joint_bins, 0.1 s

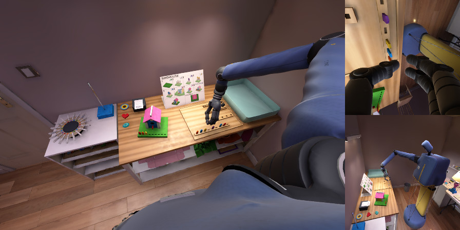R joints 97 65 -131 95 -64 32 -53, 553 -500 147, -38 40 -84, -89 8 44, 12, tips 0 -18 176, 15 17 178, -15 17 178. Torso joints 857. Base. Head -22 50. Camera 128 -38 908, 59 -24 -77, -37 -93 0

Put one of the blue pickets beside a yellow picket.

121 139 137 124 131 128 137 20 128 128 128 128 128 128 128 128 128 127 128 128 128 128 128
